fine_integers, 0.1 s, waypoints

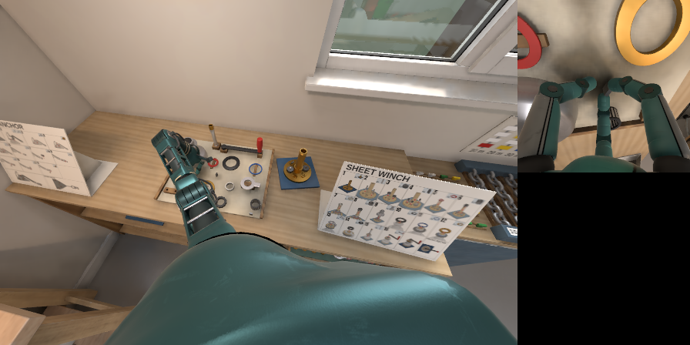R 623 114 31, -9 15 -98, -50 85 18, 18, tips 0 -21 152, 14 8 151, -13 7 151. Base. Camera 97 -24 704, 53 -19 -83, -33 -94 0
62303,11446,3075,8037,-29780,-2642,1753,0,-2064,15213,1369,791,15134,-1277,737,15121,0,0,0

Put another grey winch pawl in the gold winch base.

63515,8894,9077,10006,-28840,-2862,164,0,-2124,15232,849,479,14912,-739,415,14920,-3,0,-8
